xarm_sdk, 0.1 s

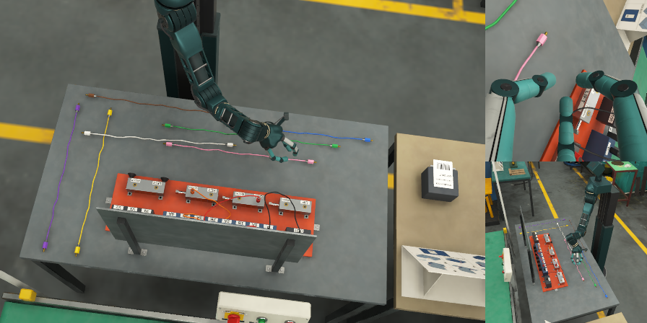R 355 444 129, 20 71 -68, 93 9 37, 30, tips 0 -24 152, 20 12 152, -20 12 152. Base. Camera 1169 254 1927, -39 1 -92, -11 99 6
arm.set_servo_cartesian([355.3, 444.1, 129.3, 151.6, -39.6, 114.7])
arm.set_gripper_position(173)
arm.move_thumb(0.0, -23.6, 152.5)
arm.move_index(20.0, 11.5, 152.5)
arm.move_middle(-20.3, 11.7, 152.4)
base.move(0.0, 0.0, 0.0)

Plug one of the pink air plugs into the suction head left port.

arm.set_servo_cartesian([344.4, 459.5, 99.0, 151.4, -40.9, 124.1])
arm.set_gripper_position(175)
arm.move_thumb(0.0, -23.4, 152.4)
arm.move_index(20.1, 11.5, 152.4)
arm.move_middle(-20.4, 11.6, 152.4)
